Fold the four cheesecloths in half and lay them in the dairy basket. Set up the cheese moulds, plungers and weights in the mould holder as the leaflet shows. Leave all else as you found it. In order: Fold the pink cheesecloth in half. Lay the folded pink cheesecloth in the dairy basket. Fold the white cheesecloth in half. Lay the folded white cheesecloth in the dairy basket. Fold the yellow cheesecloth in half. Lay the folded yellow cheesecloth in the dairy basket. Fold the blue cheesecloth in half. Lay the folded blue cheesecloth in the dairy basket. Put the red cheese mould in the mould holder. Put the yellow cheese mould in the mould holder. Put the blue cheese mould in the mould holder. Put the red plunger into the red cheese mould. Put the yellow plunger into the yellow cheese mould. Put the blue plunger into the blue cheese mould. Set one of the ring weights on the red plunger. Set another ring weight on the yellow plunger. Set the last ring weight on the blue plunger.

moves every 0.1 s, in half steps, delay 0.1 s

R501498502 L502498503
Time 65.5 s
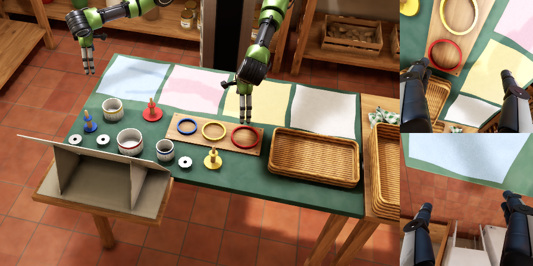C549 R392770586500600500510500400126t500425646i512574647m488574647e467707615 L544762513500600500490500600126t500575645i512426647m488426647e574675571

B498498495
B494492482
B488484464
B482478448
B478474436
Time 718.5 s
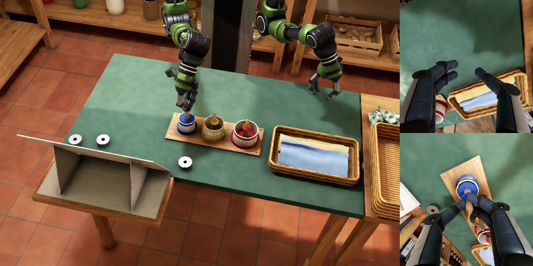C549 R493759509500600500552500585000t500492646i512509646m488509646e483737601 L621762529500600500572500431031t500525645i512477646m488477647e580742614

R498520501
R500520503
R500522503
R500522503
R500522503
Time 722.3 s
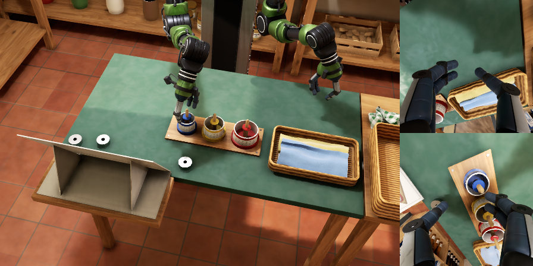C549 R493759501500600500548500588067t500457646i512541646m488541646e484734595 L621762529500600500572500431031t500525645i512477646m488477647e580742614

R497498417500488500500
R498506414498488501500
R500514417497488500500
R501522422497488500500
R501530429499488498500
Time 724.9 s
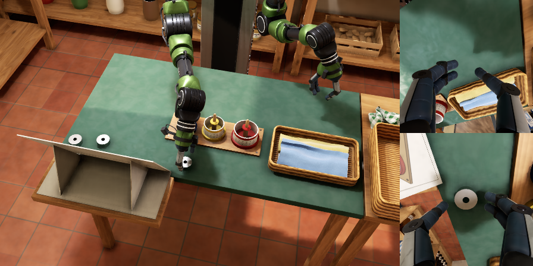C549 R492783468500600500532500595067t500457646i512541646m488542646e485718570 L621762529500600500572500431031t500525645i512477646m488477647e580742614

R498524501
R498522501
R498518501
hold
R500504503
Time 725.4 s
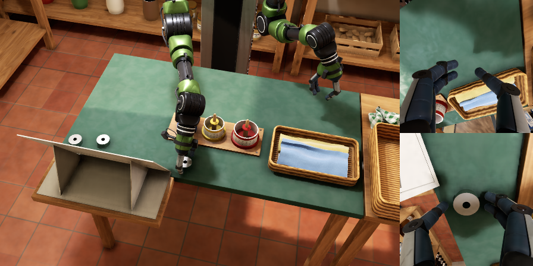C549 R492788467500600500532500595067t500457646i512541646m488542646e485717569 L621762529500600500572500431031t500525645i512477646m488477647e580742614

hold
R500500503
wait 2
Rt500504500i500496500m500496500
Rt500505500i500495500m500495500
Rt500505500i500495500m500495500
Rt500505500i500495500m500495500
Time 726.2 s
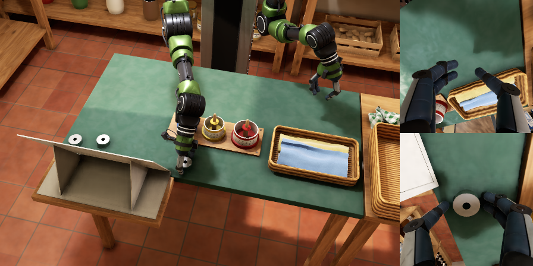C549 R492788467500600500532500595062t500460646i512539646m488539646e485717568 L621762529500600500572500431031t500525645i512477646m488477647e580742614

Rt500505500i500495500m500495500
Rt500505500i500495500m500495500
Rt500505500i500495500m500495500
Rt500505500i500495500m500495500
Rt500505500i500495500m500495500
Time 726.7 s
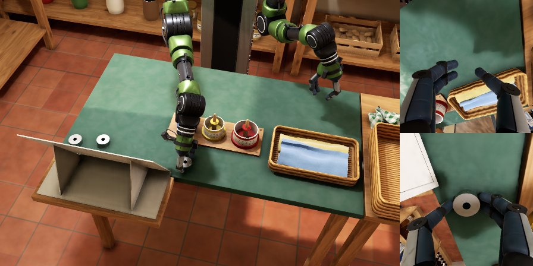C549 R492788467500600500532500595049t500466646i512533647m488533647e485717568 L621762529500600500572500431031t500525645i512477646m488477647e580742614

Rt500501500i500495500m500495500
Ri500495500m500499500
Rt500504499i500498500m500498500
Rt500511497i500494498m500493498
Rt500517495i500490497m500489497
Rt500518495i500488497m500488497
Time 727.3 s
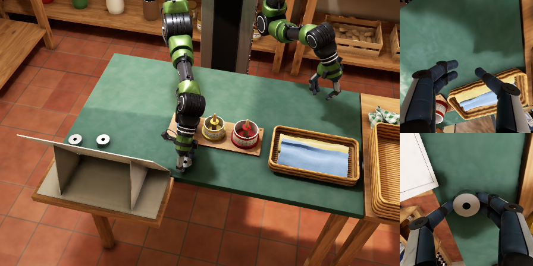C549 R492788467500600500532500595041t500470645i512527646m488528646e485717568 L621762529500600500572500431031t500525645i512477646m488477647e580742614

Rm500488497
Rm500487497
Ri500488497
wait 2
R500488503
R501478504
R501466504
R502460506
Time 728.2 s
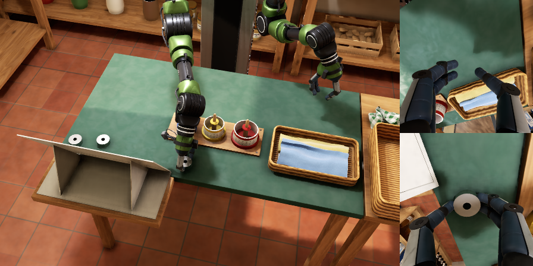C549 R492788467500600500532500595039t500471645i512527646m488528646e485717569 L621762529500600500572500431031t500525645i512477646m488477647e580742614

R503452508
R506448511
R510444513
R515440514
R522438516
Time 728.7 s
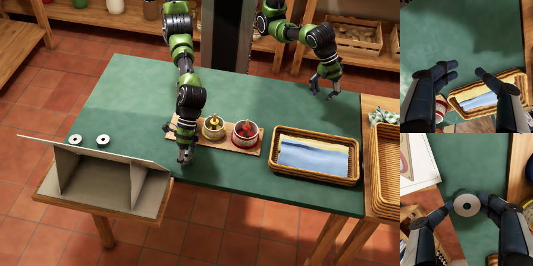C549 R493779469500600500532500595039t500471645i512527646m488528646e485719571 L621762529500600500572500431031t500525645i512477646m488477647e580742614

R530436517500502500500
R541436521
R550436523500504500500
R558438527
R567442529500504500500
